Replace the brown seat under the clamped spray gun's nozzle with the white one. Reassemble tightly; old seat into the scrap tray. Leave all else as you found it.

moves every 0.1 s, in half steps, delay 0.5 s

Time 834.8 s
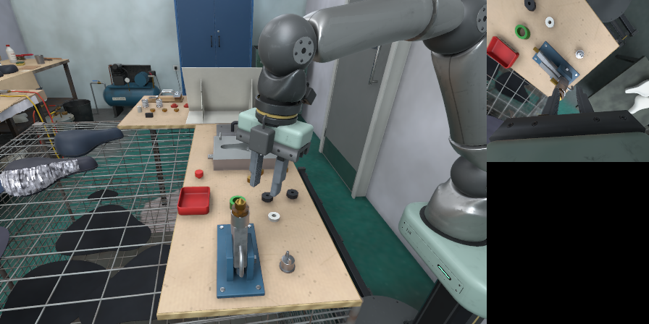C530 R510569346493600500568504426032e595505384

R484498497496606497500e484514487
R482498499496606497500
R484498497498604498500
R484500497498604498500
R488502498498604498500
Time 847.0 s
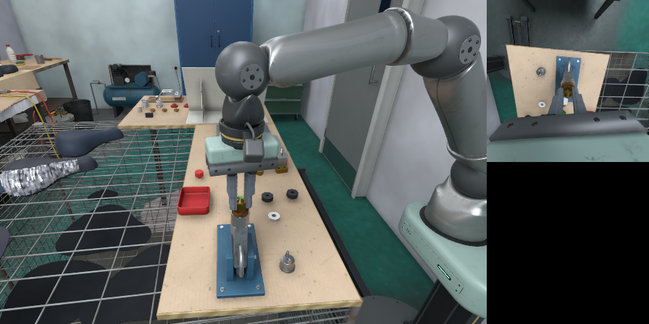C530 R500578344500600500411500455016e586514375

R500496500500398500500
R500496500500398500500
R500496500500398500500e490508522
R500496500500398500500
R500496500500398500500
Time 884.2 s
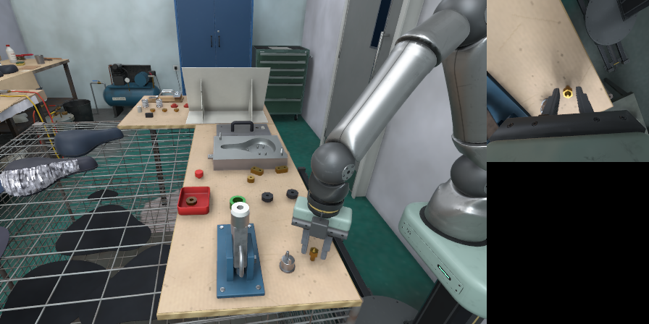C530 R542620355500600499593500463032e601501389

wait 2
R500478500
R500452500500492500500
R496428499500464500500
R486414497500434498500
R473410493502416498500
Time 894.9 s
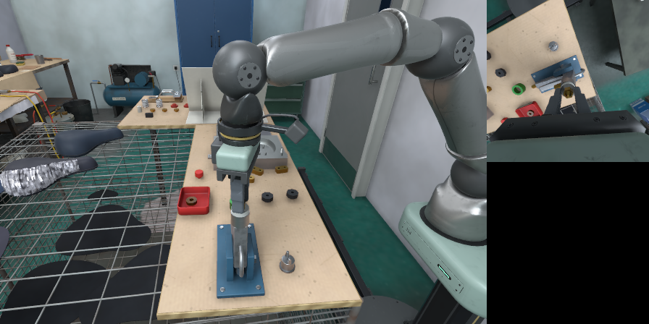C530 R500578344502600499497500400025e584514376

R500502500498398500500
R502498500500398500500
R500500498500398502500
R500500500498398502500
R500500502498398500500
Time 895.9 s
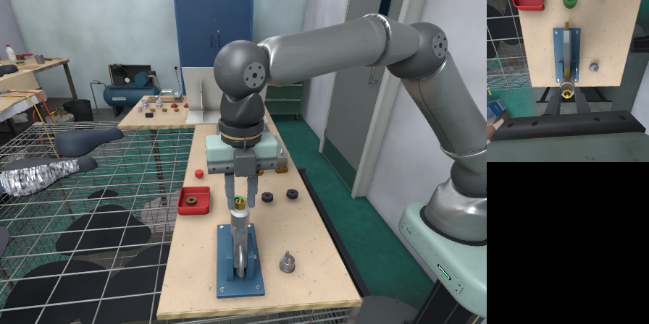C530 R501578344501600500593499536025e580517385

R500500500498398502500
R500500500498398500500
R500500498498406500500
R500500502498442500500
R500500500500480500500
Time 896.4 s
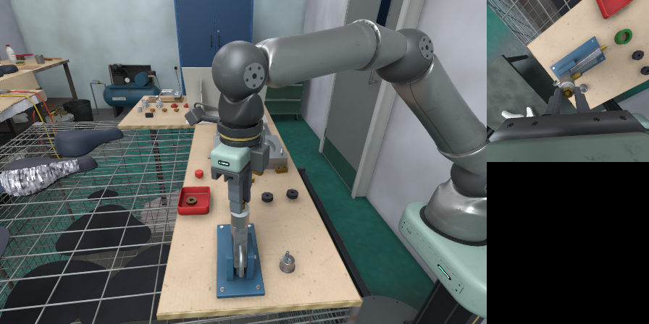C530 R500578344501600500522500598025e578520390

hold
R500500500500500500500
hold
R500500500500500500475
hold
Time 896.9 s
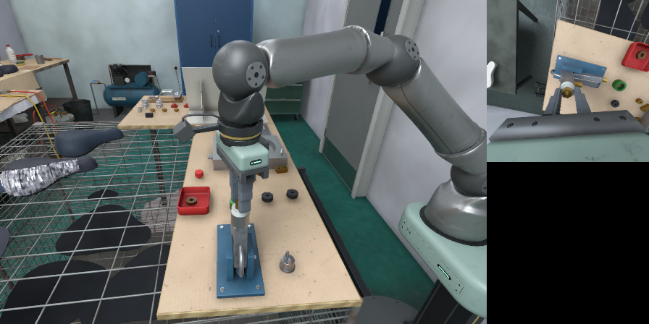C530 R500578344501600500458501591025e576522393

hold
hold
hold
hold
R500500500500544500500
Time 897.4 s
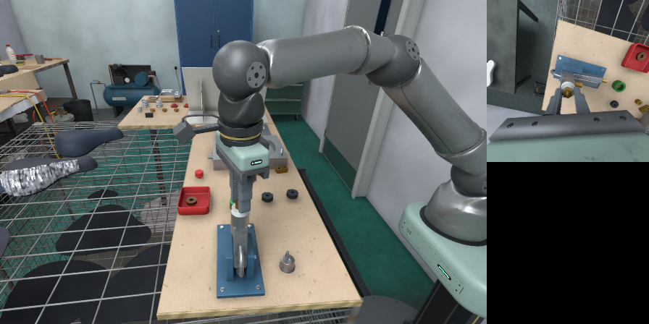C530 R500578344501600500458501591016e576522393

R500500500502588500500
R500500500502602500500
R500500500502602498500
R500500500502602498500
R500500500502602498500
R500500500502602498500
R500500502502602498500
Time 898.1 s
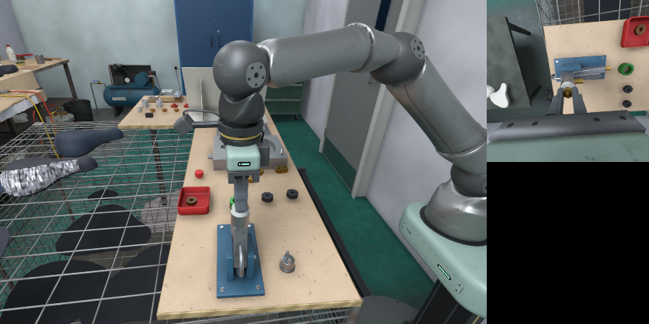C530 R500578344501600499509501600016e577520391

R502500502504602499500
R502500502505598497500
R502500500503574496500
R502500500502546498500
R502500502502536498500
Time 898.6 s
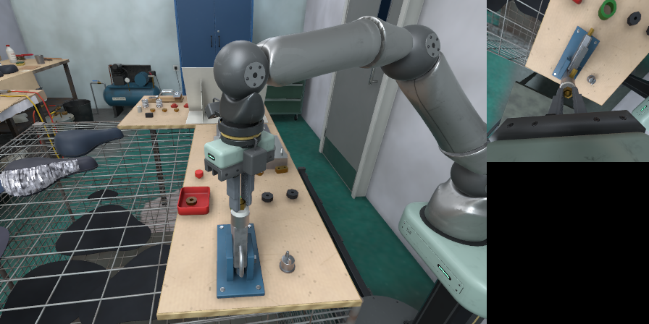C530 R500578344501600498588500548016e580517386

R502500502502534498500
R502500502502532498500
R502500500502532498500e496504499
R502500500503534496500
R502500502500534498500
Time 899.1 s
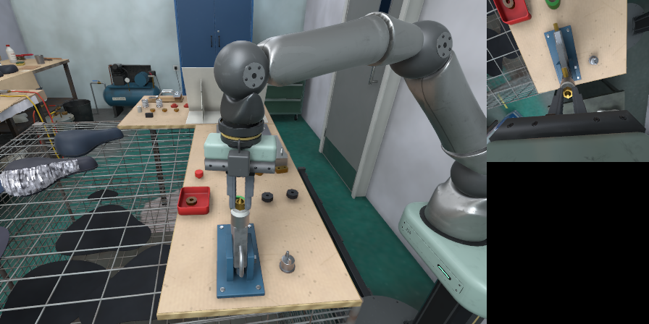C530 R500578344500600499599499486016e582515383

R502500502500534498500
R502500500500534498500
R502500500500532498500
R502500500500538498500
R502500500500562498500
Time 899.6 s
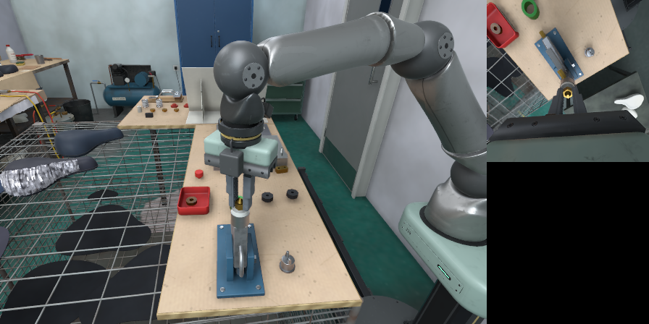C530 R500578344501600499589499455016e582515382

R502500500502588498500
R502500500503600496500
R502500500501602496500
R502500500500602498500
R502500500502602498500
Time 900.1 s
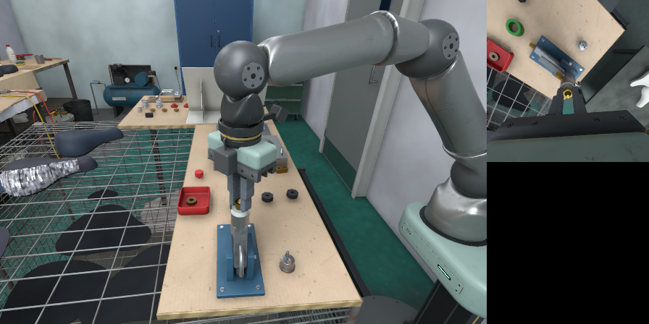C530 R500578344500600499563499422016e583515380

R502500500502602498500
R502500500502602498500
R502500500502602498500
R502500500502602498500
R502500500502602498500
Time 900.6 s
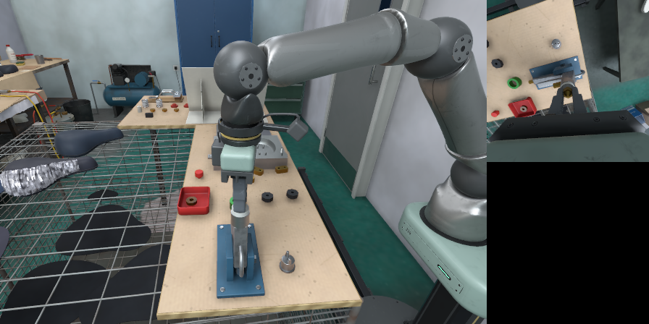C530 R500578344501600499471500404016e585514375

R502500500503602496500
R502500500503602496500
R502502500502602498500
R502502500502602498500
R500502500502604498500
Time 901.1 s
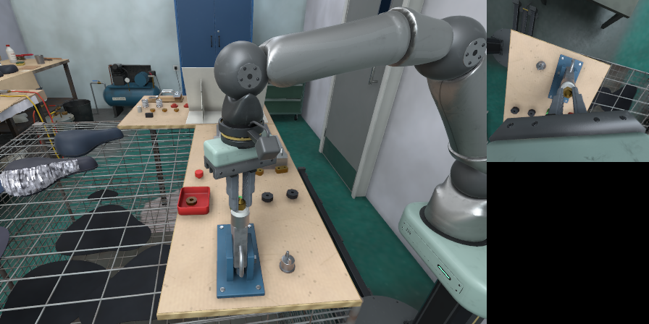C530 R500578344500600499405500470016e587513370

R500502500502604498500
R500502500502594498500
R500502500500558498500
R500500500500520498500
hold
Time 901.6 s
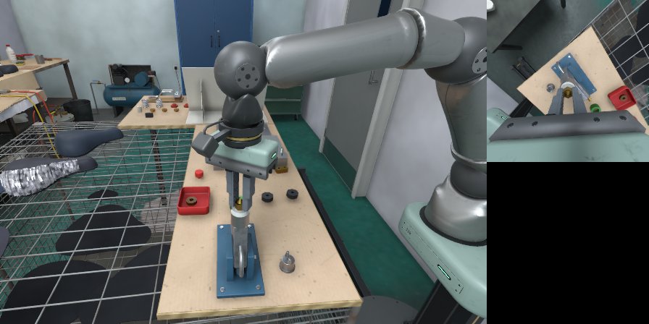C530 R500578344500600499422501563016e588514364

hold
R500500500500500498510
R500500500500500498509
hold
hold
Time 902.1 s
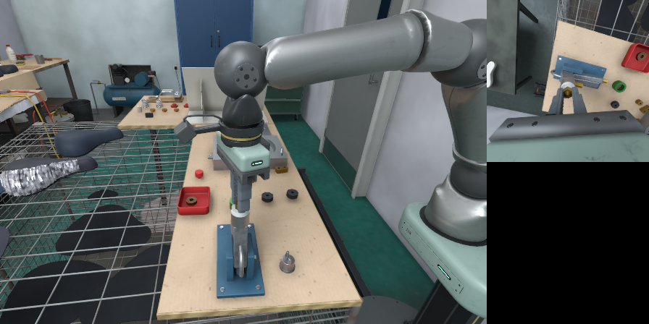C530 R500578344500600499458501591016e589514362

hold
hold
R500502500500456500500
R500502500500412500500e496494522
R500500500498398500500
R500498502498398500500
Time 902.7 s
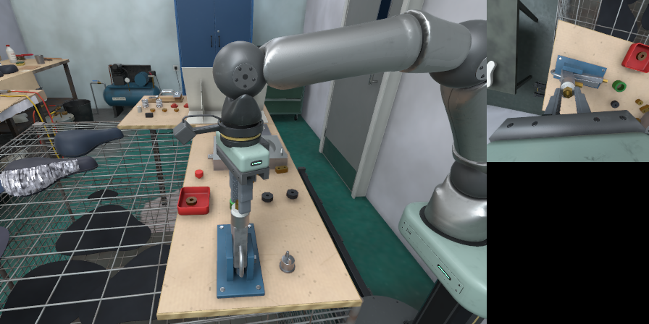C530 R500578344501600500458501591025e588515362

R500500500498398500500
R500500500498398502500
R500500500498398502500
R502500498498398500500
R500500500498398500500
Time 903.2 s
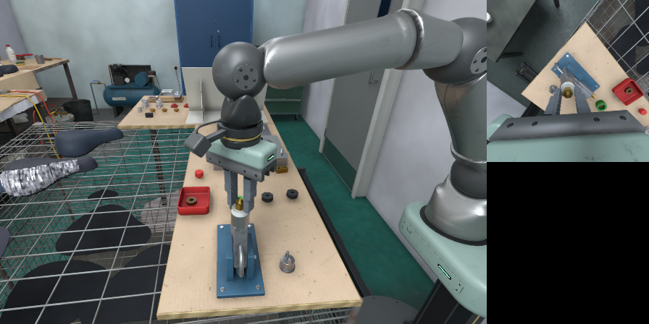C530 R500578344502600500409501541025e587514366

R500500500500398500500
R500500500500398500500
R500500500498398500500
R500500500498398500500
R500500500498398500500
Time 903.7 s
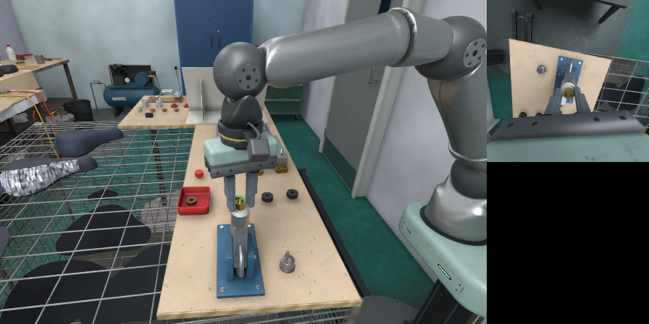C530 R500578344501600499415501447025e586514371

R500502500498398500500
R500502500498406502500
R500500500500442502500
R500498500500480500500
R500500500
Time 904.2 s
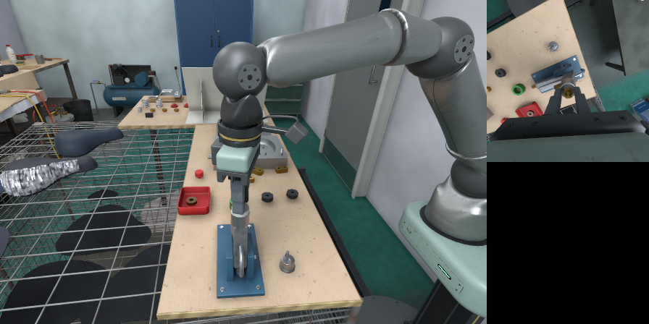C530 R500578344502600500497500400025e584514376

hold
R500500500500500500475
R500500500
hold
hold
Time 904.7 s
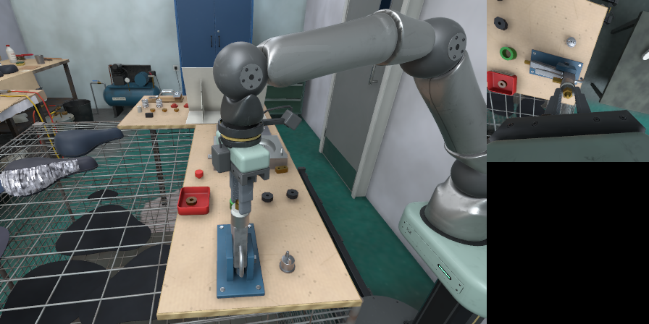C530 R500578344501600499542499409025e584514378

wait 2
R500500500500544500500
R500500500502588500500
R500500500502602498500
R500500500502604498500
R500502500502604500500
R500500500500478500500
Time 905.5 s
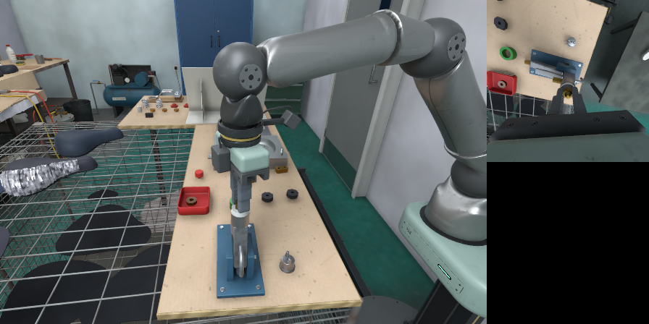C530 R500578344501600499538499407016e584514377

hold
hold
hold
hold
R498500500500522500500
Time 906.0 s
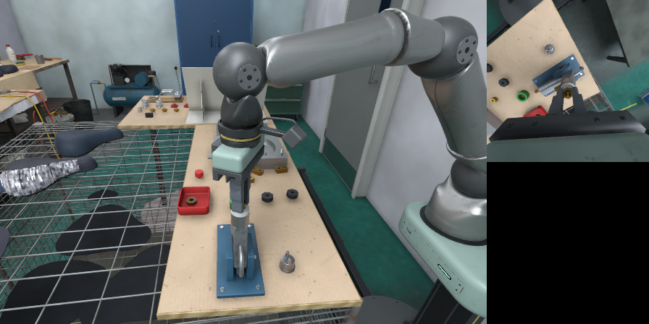C530 R501578344501600500458500409017e585514374

R498500500500542500500
R500500500500532500500
R500500500
hold
R500500500500506500500
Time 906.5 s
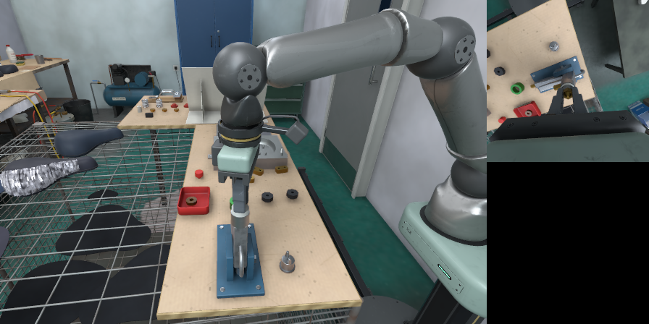C530 R501578344502600500475500403017e585514374

hold
R500500500500506500510
hold
hold
hold
R500500500500500500500
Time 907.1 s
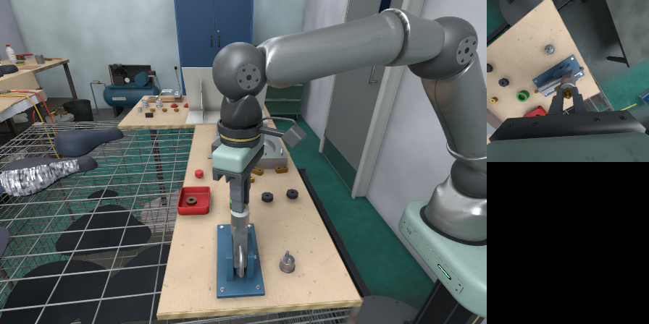C530 R500578344502600499463500407017e585514373

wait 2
R500478500499494504500
R498458500500484508500
R498458502505452525500
R498476502510420541516
R507484505518408546500
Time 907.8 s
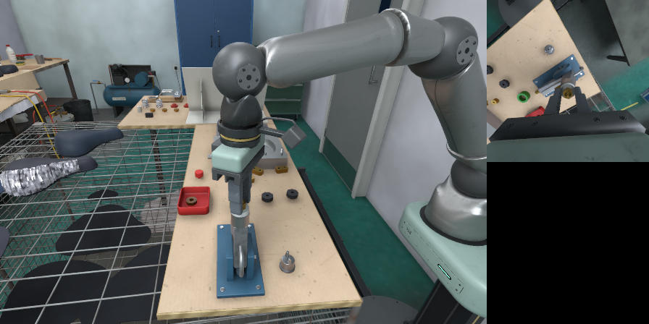C530 R500578344502600499462500408027e585514373

R511492506525408548500
R515496505534408545500
R520496504543410543500
R520500504552412537500
R521504506557414531500
